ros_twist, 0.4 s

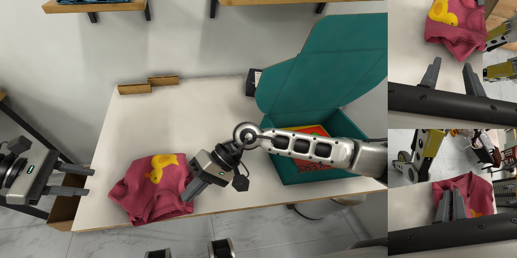R 254 -14 823, -36 71 -60, 1 65 76, 5. L 316 233 847, -2 -79 -61, -100 2 0, 40. Base. Head -8 50. Camera 116 -11 1248, 64 -9 -77, -14 -99 0

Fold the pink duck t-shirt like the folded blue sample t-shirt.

right_twist: {linear: {x: 0.000, y: 0.000, z: 0.000}, angular: {x: 0.00, y: 0.00, z: 0.00}}
right_gripper: {position: 0.007}
left_twist: {linear: {x: -0.008, y: -0.002, z: -0.009}, angular: {x: -0.01, y: 0.00, z: 0.01}}
left_gripper: {position: 0.040}
cmd_vel: {linear: {x: 0.000, y: 0.000}, angular: {z: 0.000}}
head: {pan: 0.00, tilt: 0.00}
